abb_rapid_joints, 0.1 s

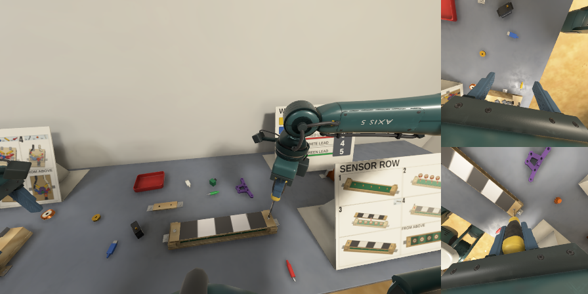R joints 121 54 -116 123 -75 81 12, 368 -212 189, -1 -1 -100, 79 -61 0, 29. L joints 119 88 -104 123 -81 102 -55, 328 386 212, 0 0 -100, -100 0 0, 80. Torso joints 422. Base. Head -8 34. Camera 116 -12 518, 82 -11 -56, -14 -99 0
T_ROB_R: MoveAbsJ [121.3,53.6,-116.2,123.3,-74.6,81.1,12.0], vmax, fine, tool0;
T_ROB_R: g_MoveTo 28.8;
T_ROB_L: MoveAbsJ [119.0,88.3,-104.5,122.7,-81.5,101.7,-54.8], vmax, fine, tool0;
T_ROB_L: g_MoveTo 80.3;
Set_torso [422.3];
Set_base [0.0,0.0,0.0];
Set_head [-7.9,34.4];

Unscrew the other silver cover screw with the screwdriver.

T_ROB_R: MoveAbsJ [120.5,54.0,-115.7,123.5,-75.5,81.3,-9.3], vmax, fine, tool0;
T_ROB_R: g_MoveTo 0.0;
T_ROB_L: MoveAbsJ [118.9,88.2,-104.5,122.7,-81.5,101.6,-54.8], vmax, fine, tool0;
Set_head [-7.8,34.3];
